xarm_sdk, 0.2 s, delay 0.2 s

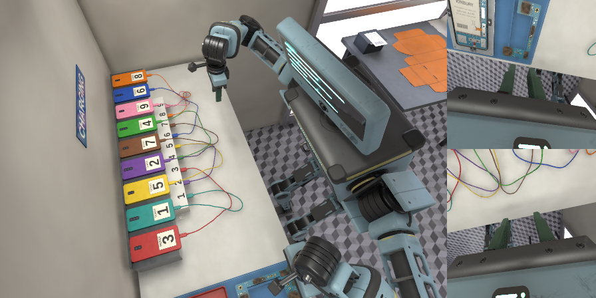R 387 -337 1093, 1 1 -100, -1 -100 -1, 45. L 370 342 1093, 1 1 -100, -2 -100 -2, 23. Base. Camera 569 370 1857, -15 -51 -85, -96 29 0
right.set_servo_cartesian([386.6, -337.4, 1093.1, -179.3, -0.8, -0.4])
right.set_gripper_position(350)
left.set_servo_cartesian([369.8, 342.3, 1092.6, -179.1, -0.6, -1.3])
left.set_gripper_position(180)
base.move(0.0, 0.0, 0.0)

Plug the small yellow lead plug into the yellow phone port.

right.set_servo_cartesian([374.9, -350.0, 1095.9, -179.4, -0.5, -0.5])
left.set_servo_cartesian([370.2, 342.4, 1092.1, -179.1, -0.6, -1.3])
base.move(0.1, 0.0, 0.0)
